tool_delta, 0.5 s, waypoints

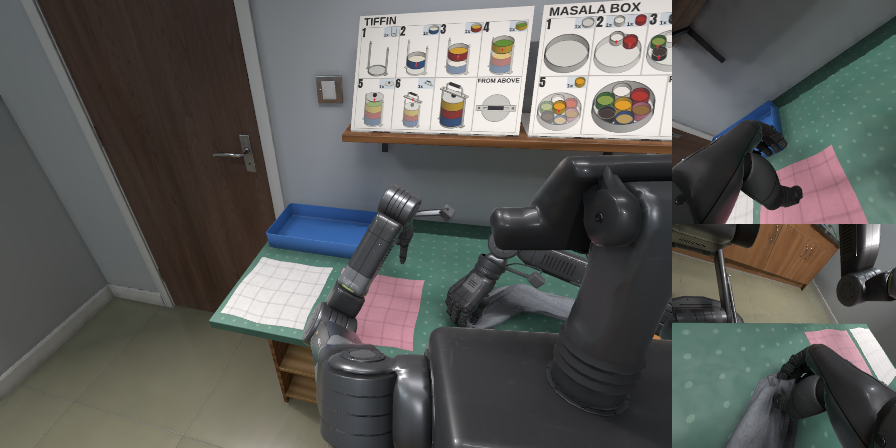R 284 711 597, 8 100 4, -89 9 -45, 15, tips 15 33 125, 21 68 127, 4 57 126, -12 57 121, -27 59 109. L 135 577 734, 0 100 0, -14 0 -99, 60, tips 15 -9 124, 21 -84 126, 4 -84 125, -12 -85 122, -28 -87 109. Base. Camera 1509, -4 55 83, 100 7 0

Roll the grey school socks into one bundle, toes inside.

R500497505501500500485t503531488i499476493m501489496r500494500l500494500 L501499500500500500499t500500500i500500500m500500500l500500500 B500500500
